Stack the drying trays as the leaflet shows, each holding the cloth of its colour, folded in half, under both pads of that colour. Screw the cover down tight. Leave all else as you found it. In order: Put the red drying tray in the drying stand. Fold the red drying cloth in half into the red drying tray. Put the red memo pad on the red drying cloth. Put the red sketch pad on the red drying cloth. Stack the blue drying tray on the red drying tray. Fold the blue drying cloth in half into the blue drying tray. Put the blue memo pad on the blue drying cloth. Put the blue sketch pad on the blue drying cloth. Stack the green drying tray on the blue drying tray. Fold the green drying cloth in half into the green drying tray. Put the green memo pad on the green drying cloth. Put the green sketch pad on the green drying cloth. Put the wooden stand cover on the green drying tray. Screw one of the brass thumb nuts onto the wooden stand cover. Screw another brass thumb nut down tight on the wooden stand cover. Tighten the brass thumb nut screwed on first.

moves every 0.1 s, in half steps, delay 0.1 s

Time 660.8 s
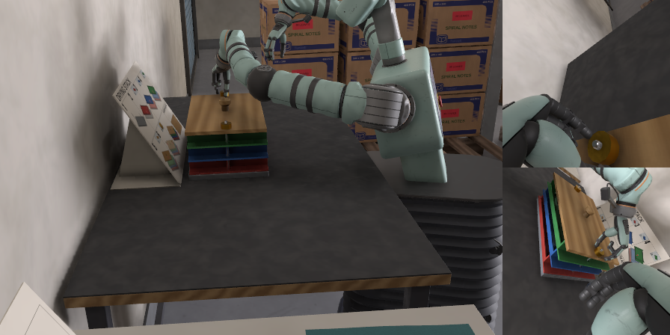C523 R519598734499600500434500425045t513511605i517568605m503568605e603569746 L471616685499600500565501424023t513485605i513437606m505464562e508585597

L503498501500450500500
L503498501500450500500
L504496502500450500500t502498500
L504496502501460502500t504497500
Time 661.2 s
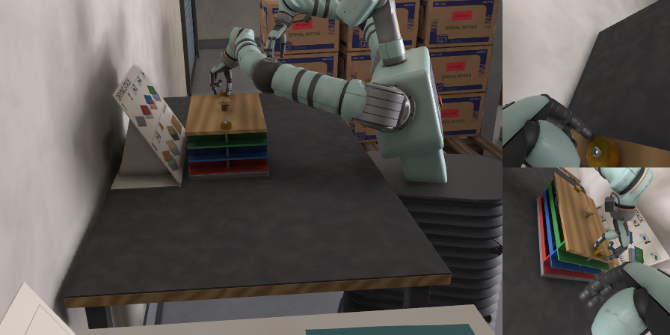C523 R519598734499600500434500425045t513511605i517568605m503568605e603569746 L471616685499600499589501454025t509487604i513437606m505464562e512582604

L503496501501480502500t505496500
L503498501t506494500
L502498496500504500500t507493500
Lt507492500
